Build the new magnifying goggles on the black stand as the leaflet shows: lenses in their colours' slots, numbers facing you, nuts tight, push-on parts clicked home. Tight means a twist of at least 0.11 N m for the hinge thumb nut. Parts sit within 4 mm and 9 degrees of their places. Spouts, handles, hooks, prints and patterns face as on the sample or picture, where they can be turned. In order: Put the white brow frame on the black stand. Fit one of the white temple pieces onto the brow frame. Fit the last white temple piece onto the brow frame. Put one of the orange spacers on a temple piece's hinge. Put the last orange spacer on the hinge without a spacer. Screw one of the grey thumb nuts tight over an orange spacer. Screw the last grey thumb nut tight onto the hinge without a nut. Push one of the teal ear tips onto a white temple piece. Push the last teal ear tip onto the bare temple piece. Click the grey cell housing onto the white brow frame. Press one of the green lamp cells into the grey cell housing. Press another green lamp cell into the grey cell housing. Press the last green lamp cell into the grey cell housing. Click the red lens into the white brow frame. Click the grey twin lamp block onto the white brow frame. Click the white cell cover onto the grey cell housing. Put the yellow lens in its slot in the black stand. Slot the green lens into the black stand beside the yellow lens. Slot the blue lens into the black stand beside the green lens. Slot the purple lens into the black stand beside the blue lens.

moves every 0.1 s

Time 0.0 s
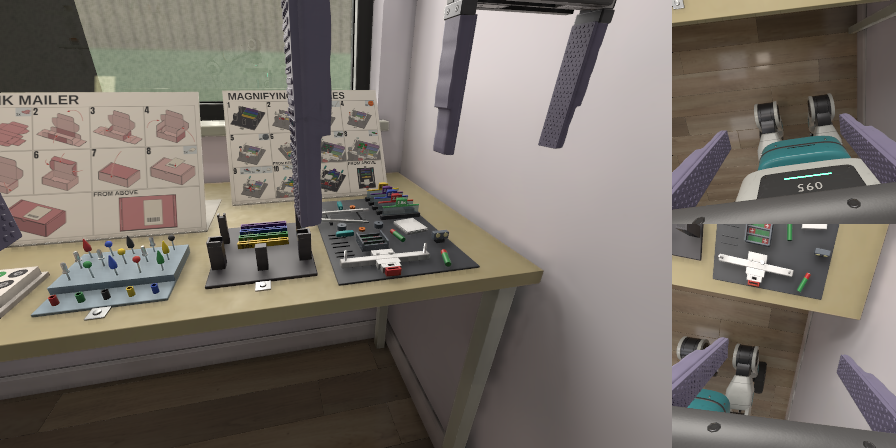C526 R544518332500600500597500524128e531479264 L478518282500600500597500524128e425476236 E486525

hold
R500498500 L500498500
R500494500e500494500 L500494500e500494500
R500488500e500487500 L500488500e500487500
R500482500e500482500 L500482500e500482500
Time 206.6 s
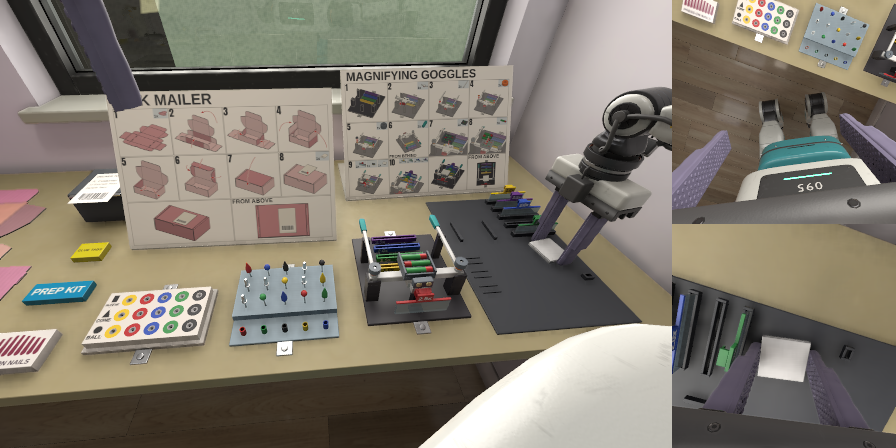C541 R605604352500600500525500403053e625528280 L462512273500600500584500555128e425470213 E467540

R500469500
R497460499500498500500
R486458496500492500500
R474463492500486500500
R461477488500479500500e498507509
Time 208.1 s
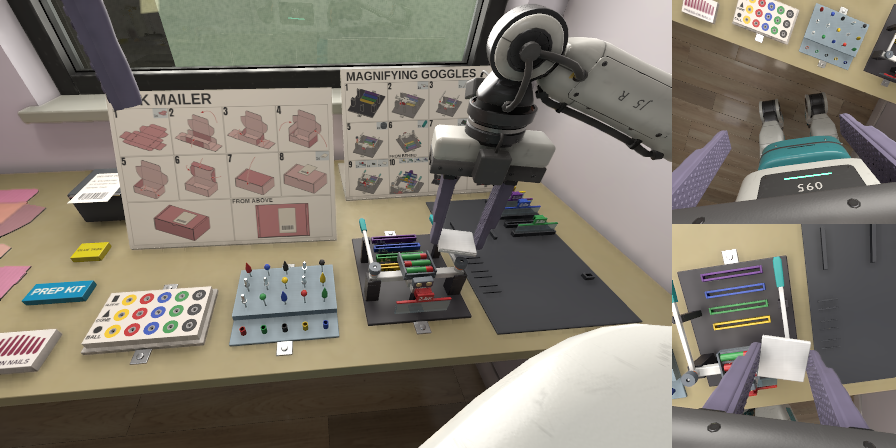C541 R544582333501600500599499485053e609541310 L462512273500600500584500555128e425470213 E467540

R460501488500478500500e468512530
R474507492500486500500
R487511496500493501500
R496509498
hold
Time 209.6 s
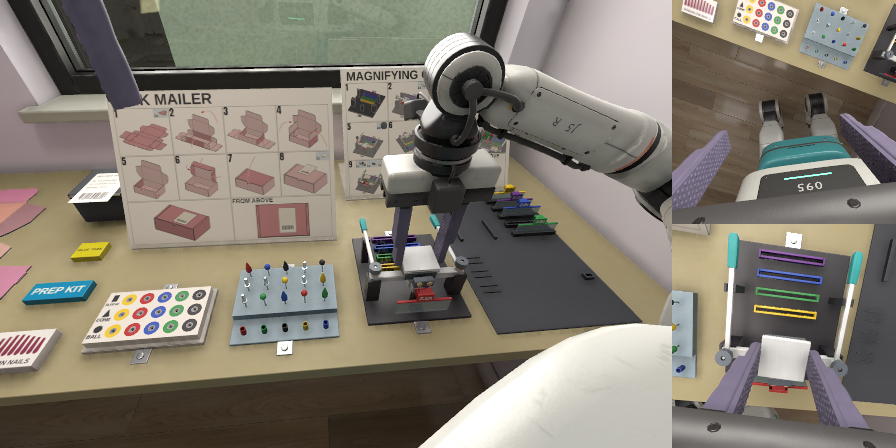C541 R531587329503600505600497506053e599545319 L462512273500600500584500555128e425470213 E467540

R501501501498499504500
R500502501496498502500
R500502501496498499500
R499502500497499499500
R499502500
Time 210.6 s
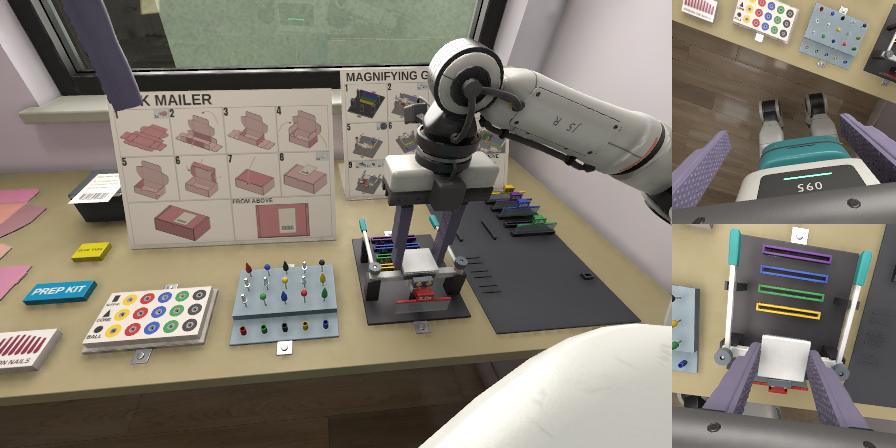C540 R531588330500600500600500509053e601545318 L462512273500600500584500555128e425470213 E467540

R500513500
R500501501500500500500
hold
R500501501500500500500
hold
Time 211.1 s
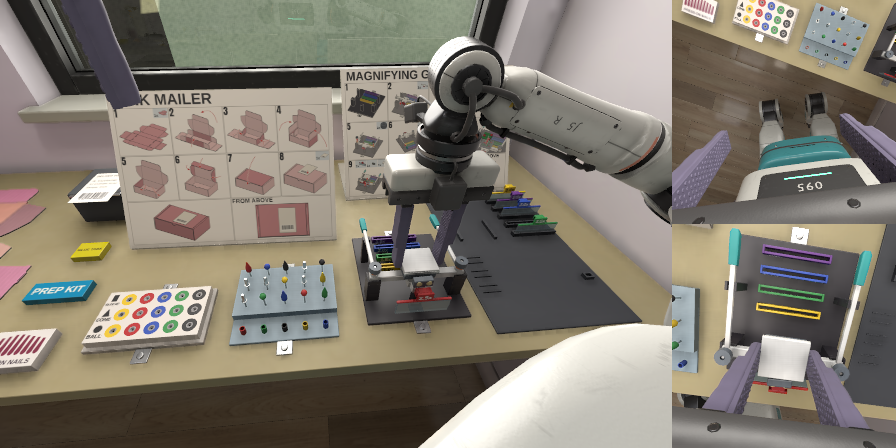C540 R531588330500600500600500509053e601545318 L461511273500600500584500555128e425470213 E467540

hold
hold
R500500500
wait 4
R500500500500500500510
R500500500500500500509
hold
hold
hold
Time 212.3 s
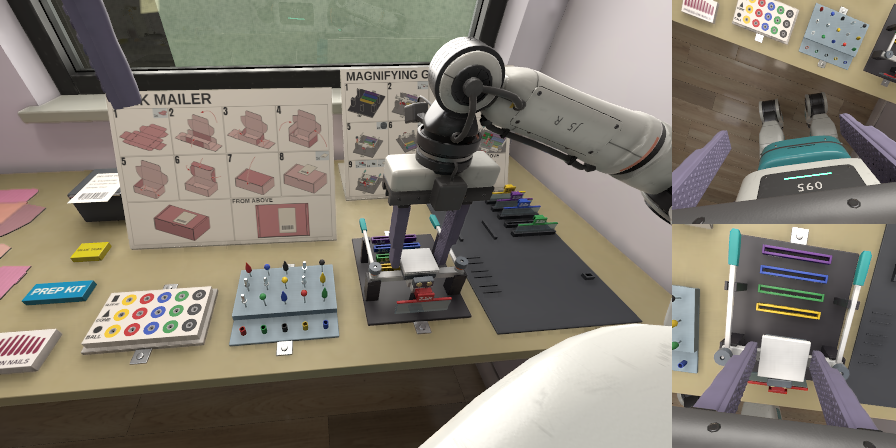C541 R531588329500600500600500509062e601545317 L462512273500600500584500555128e425470213 E467540

hold
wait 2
R501493501499501500500
R503487503499504500500
R511487510500514500500
R519490517500525500500
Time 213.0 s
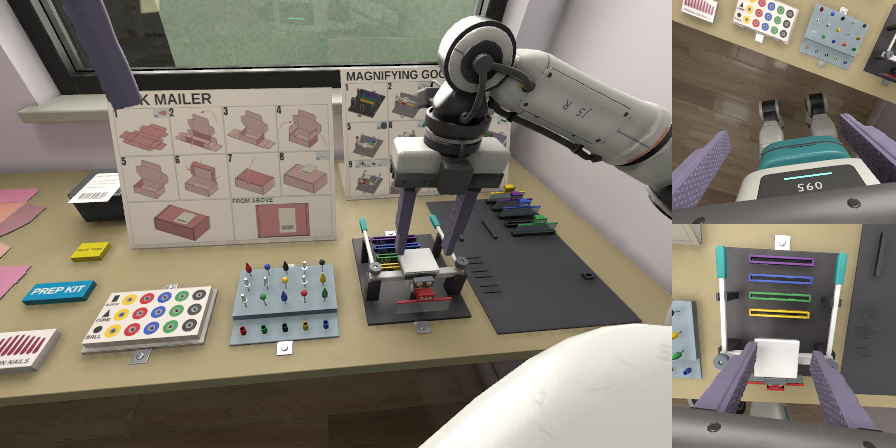C541 R535583332500600499600500494062e602544317 L461512273500600500584500555128e425470213 E467540

R526494523500533499500
R529498527500537499500
R530500528500539499500
R530500528501539499500
R530500527501539499500
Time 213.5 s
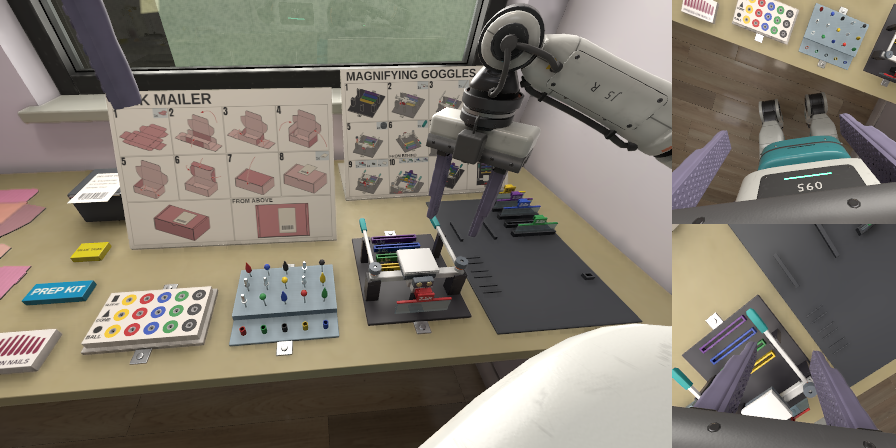C541 R550582347500600498571499430062e609541311 L462512273500600500584500555128e425470213 E467540

R530500527501539500500
R530500528501539499500
R529500528501539499474
R529500528501539499500
R530500528501539499500
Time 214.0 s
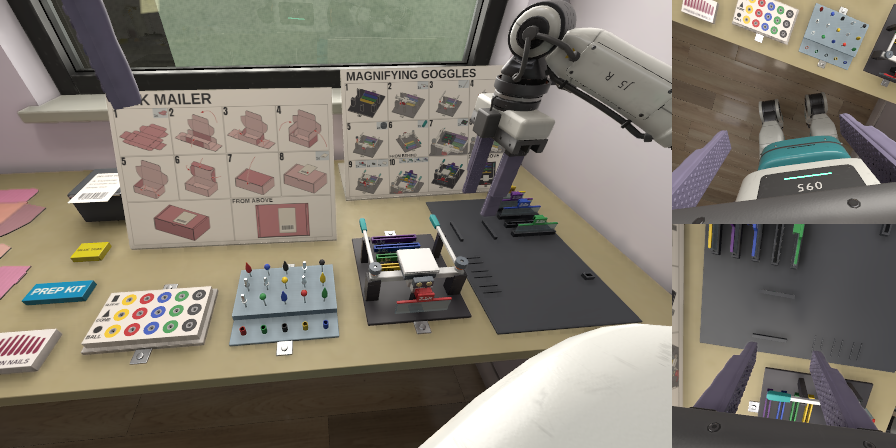C541 R567582362500600499504499400062e611540308 L462512273500600500584500555128e425470213 E467540

R530501527501539499500
R530501527501539499500
R529500528501539499500
R529499528501539500500
R529499528501539500500
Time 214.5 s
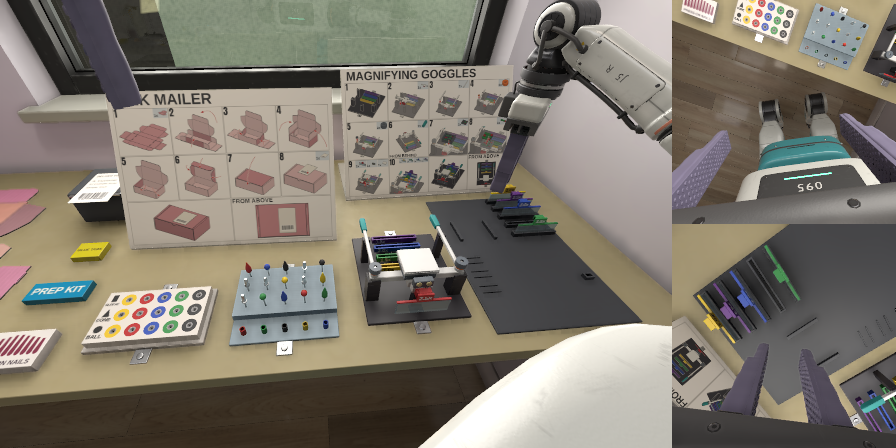C541 R583582377499600499434498425036e608542312 L462512273500600500584500555128e425470213 E467540

R530500528501539499500
R530501528501539499500
R529502528501538499500e482496516
R524510524501532499500
R518518519501525498500
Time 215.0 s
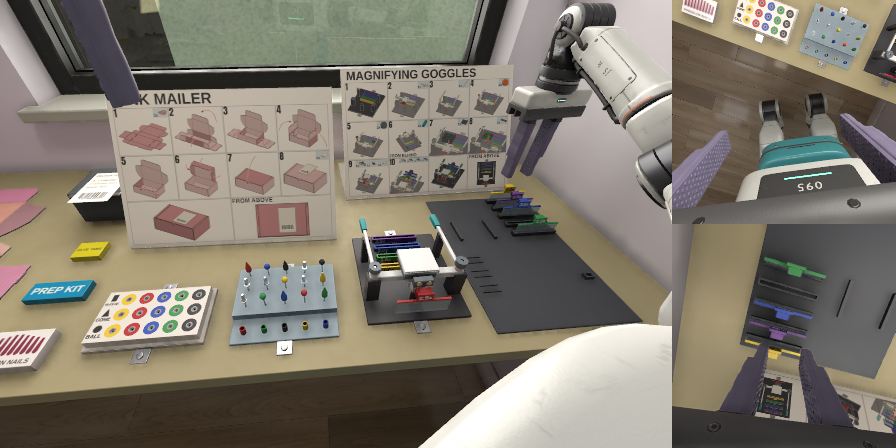C541 R598585391499600499401499483036e598541320 L461511273500600500584500555128e425470213 E467540

R510521511501514498500
R503517505
R501509502
R500503501501500500500
R500500500
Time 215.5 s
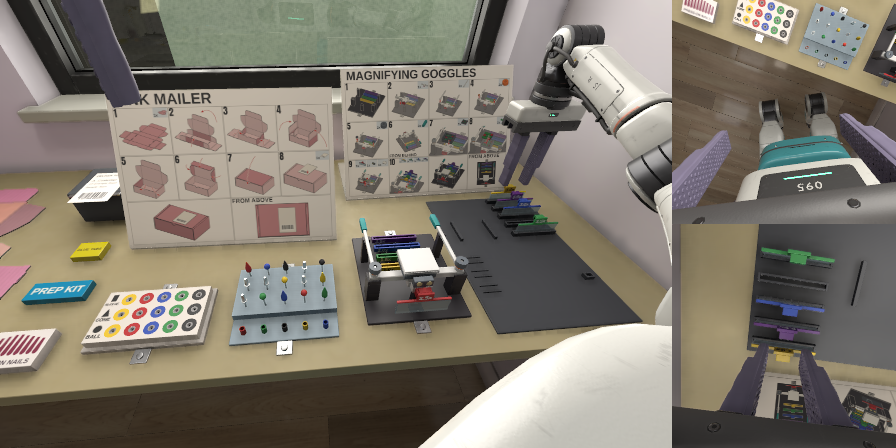C541 R600591393500600500400500491036e597543320 L461511273500600500584500555128e425470213 E467540

hold
R500501500
R499506500
R500512499
R500513500
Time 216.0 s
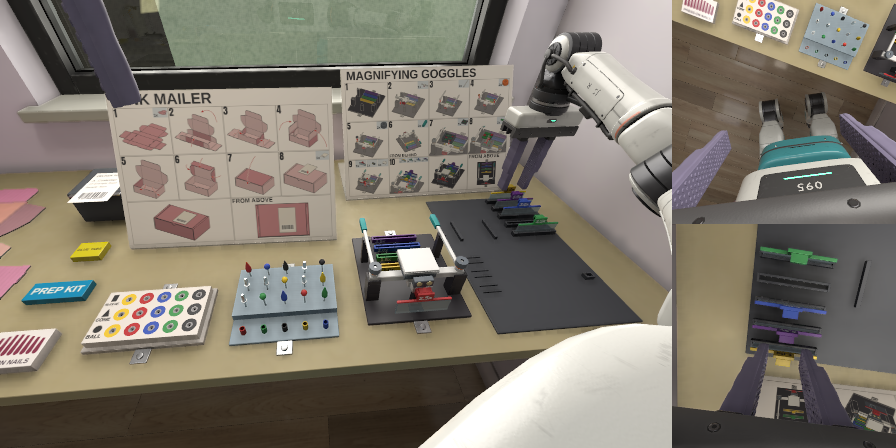C541 R600594393500600500400500491036e598544320 L462511273500600500584500555128e425470213 E467540

R500511500
R500506500
R500502500501500500500
hold
R500500500500500500464
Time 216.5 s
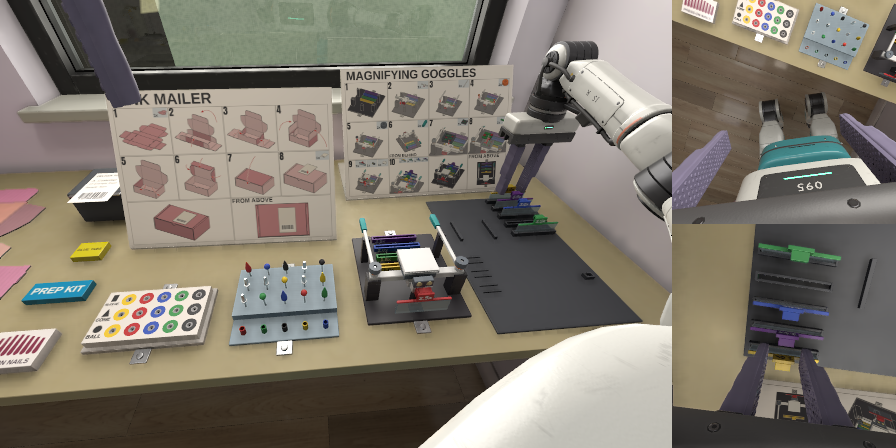C541 R600597393500600501400500491036e599545319 L462511273500600500584500555128e425470213 E467540

R500500500
hold
hold
hold
hold
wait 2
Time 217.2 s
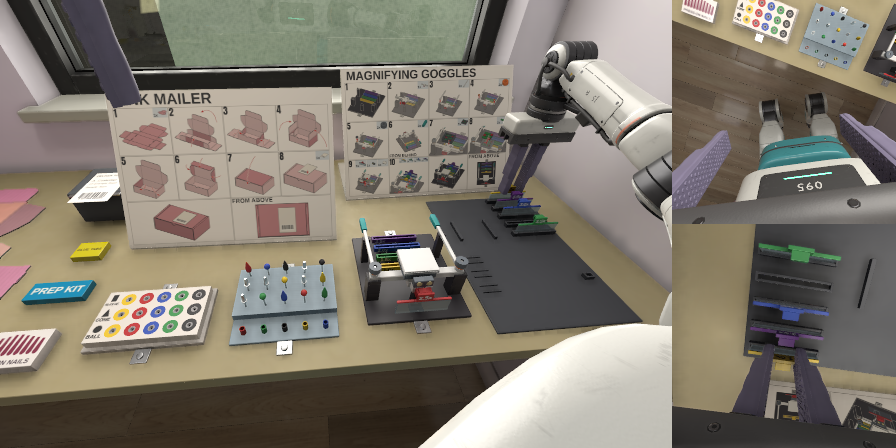C541 R600597393500600500400500491023e599545319 L462511273500600500584500555128e425470213 E467540

R500491500
R500481500
R499469500
R497461498
R490462492
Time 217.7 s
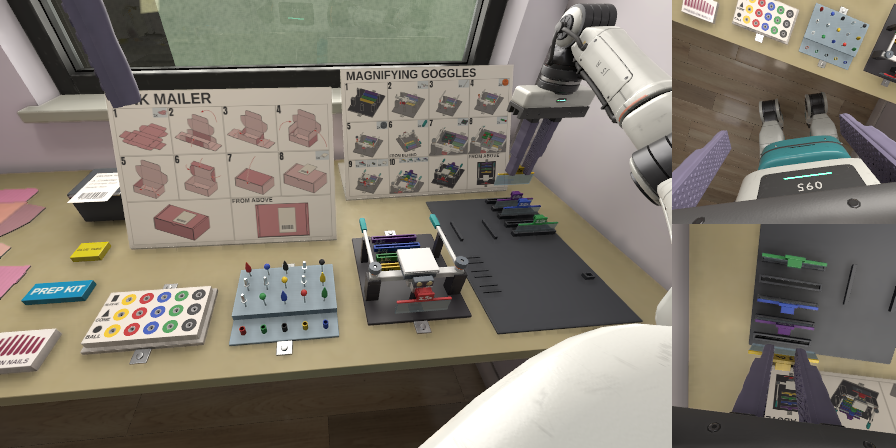C541 R600584392500600501400500491023e597541321 L462511273500600500584500555128e425470213 E467540

R483468486
R475476481500500500500e513492490 Le499500500
R465487475e518493486
R459497468e519499484
R456501465e515501487
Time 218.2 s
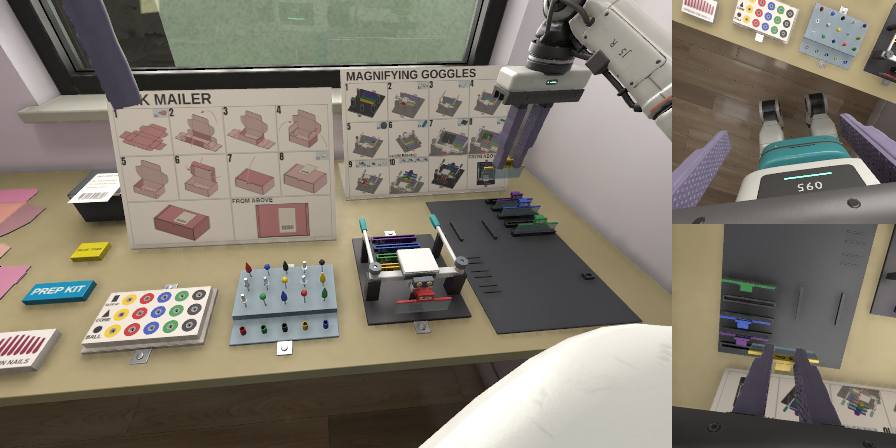C541 R582574379501600502400501491023e604538315 L461512273500600500584500555128e425470213 E467540

R456502465
R456501466
R455501467
R455500467
R456501467
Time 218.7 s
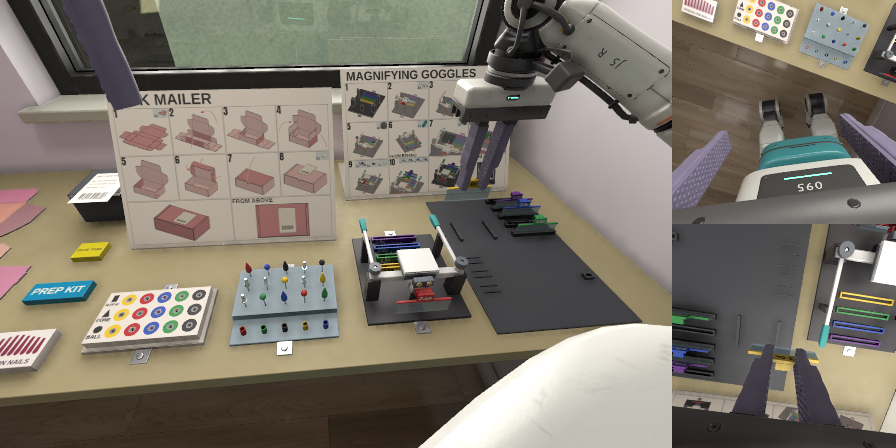C541 R558574360501600502400501491023e607539312 L461512273500600500584500555128e425470213 E467540

R456501467
R455501467
R455502467
R459509469
R466523475
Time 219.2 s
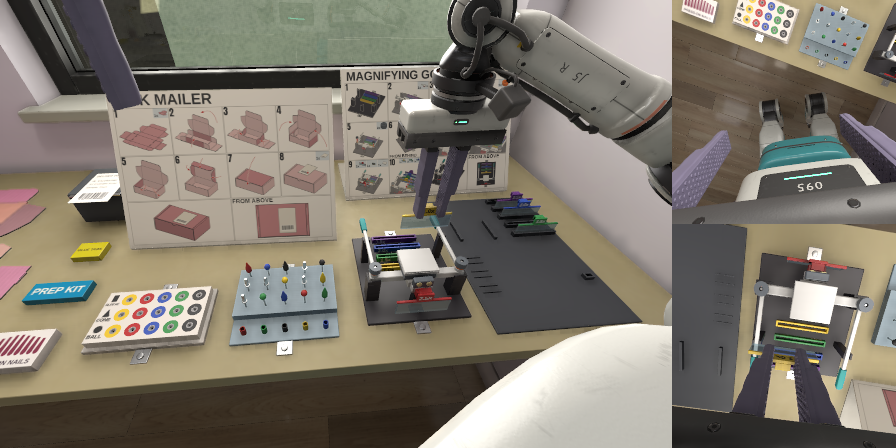C541 R537576345501600502400501491023e600540318 L462512273500600500584500555128e425470213 E467540

R476532482e495504504
R488531491
R496526498
R499521500
R500515500
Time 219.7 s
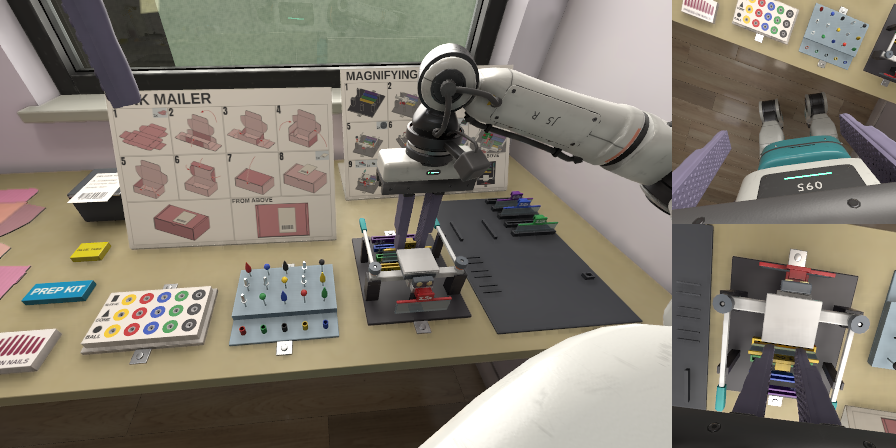C541 R530592340500600501400500491023e600542318 L462511273500600500584500555128e425470213 E467540

hold
R500501500
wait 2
R500501501500500499500
R499502502500500498500
R499503502500500498500
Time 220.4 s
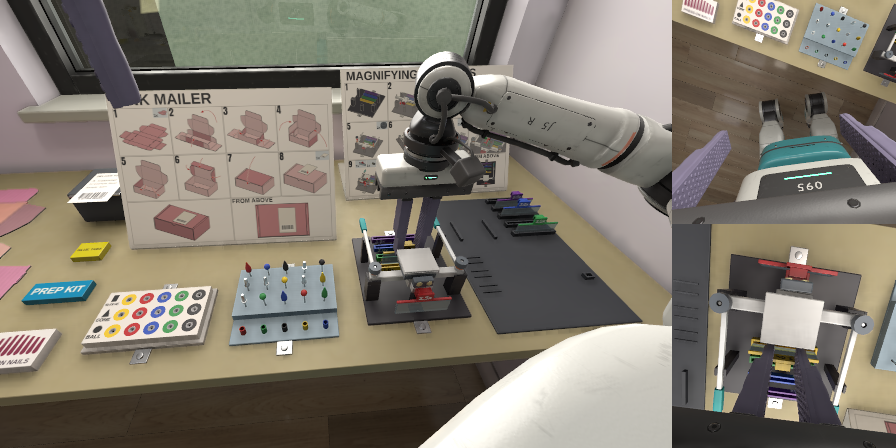C541 R530593340501600501400501491023e599543319 L462511273500600500584500555128e425470213 E467540

R500503501
R500502499
hold
R500500499
R500501499
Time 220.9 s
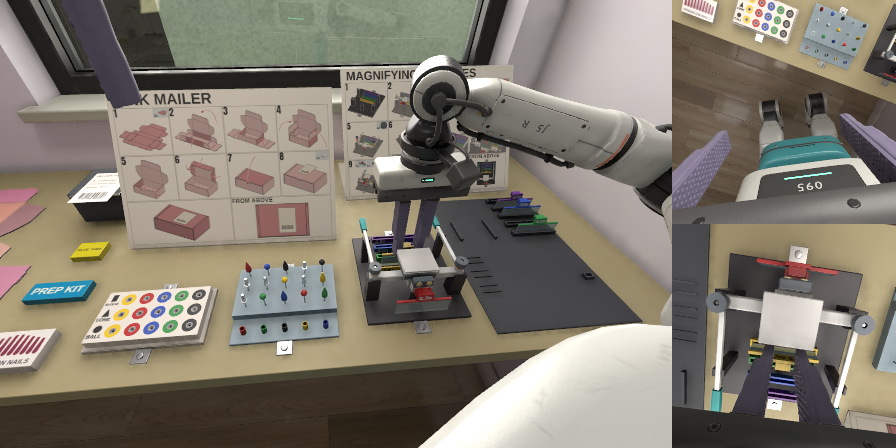C541 R530594340502600501400502491023e599543319 L461511273500600500584500555128e425470213 E467540

R500501499
R499501499
R499501499
R500502500500500501500
R500503501500500502500
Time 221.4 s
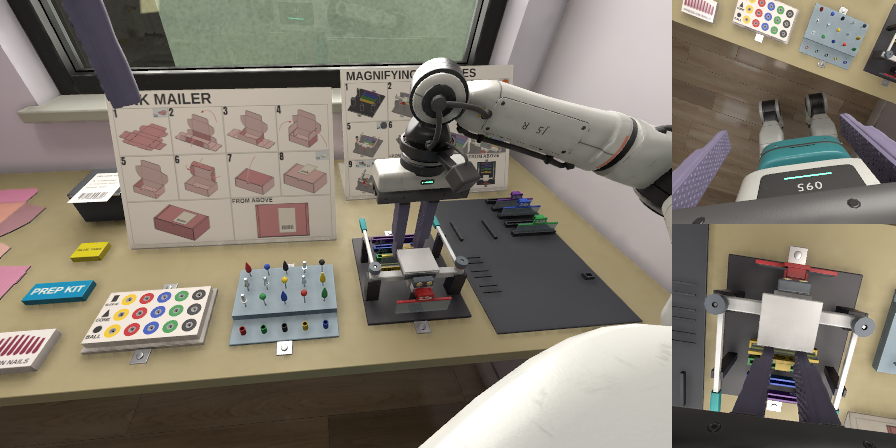C541 R530594340502600501400502491023e599543319 L462511273500600500584500555128e425470213 E467540

R501504501
R501504501500500501500
R500504500
R500503500
hold
